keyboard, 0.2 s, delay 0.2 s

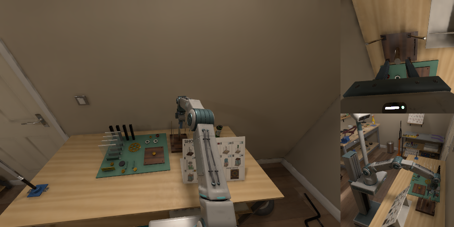R 84 601 734, -1 100 0, 8 0 -100, 45. Base. Camera 811, 0 55 83, 100 0 0

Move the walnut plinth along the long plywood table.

> f20
